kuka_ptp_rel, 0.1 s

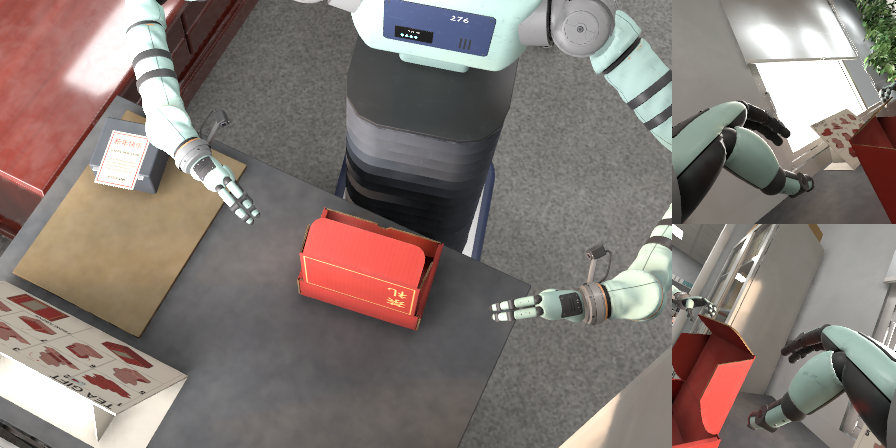R joints 8 76 -13 115 -16 27 95, 454 -245 1018, 30 75 -58, 61 32 72, 72, tips 12 -3 104, 18 81 105, 3 82 105. L joints 44 64 -33 88 -36 51 104, 548 198 1054, 10 -81 -58, -50 46 -73, 49, tips 13 -9 105, 18 -70 106, 4 -70 105. Torso joints 246. Base. Camera 1078 51 2420, -41 -10 -91, -23 97 0

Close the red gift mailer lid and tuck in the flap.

R: PTP_REL {A1 -0.04, A2 -0.02, A3 0.04, A4 -0.05, A5 -0.01, A6 0.08, A7 -0.04}
R: GRIP(72.0)
L: PTP_REL {A1 0.03, A2 0.00, A3 -0.03, A4 0.04, A5 -0.01, A6 -0.06, A7 0.05}
L: GRIP(48.9)
SET_base({forward -2.0, left -11.2, turn_left 2.67})
